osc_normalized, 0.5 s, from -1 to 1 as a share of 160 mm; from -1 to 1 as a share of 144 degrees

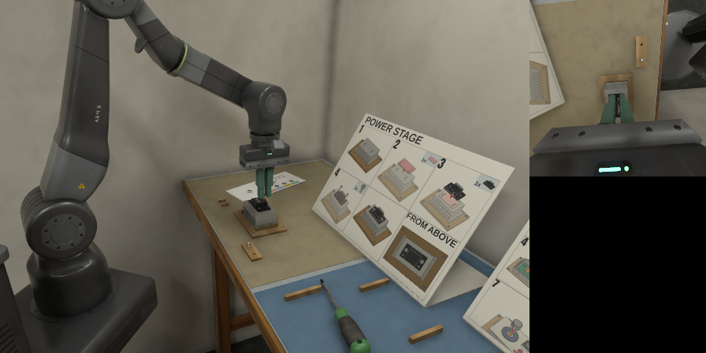R 367 -321 109, 0 0 -100, -66 75 0, 8. Camera -439 -569 518, 88 27 -40, 30 -95 1

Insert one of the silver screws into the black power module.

[0.076, 0.006, -0.146, 0.000, 0.000, 0.000, 1.00]
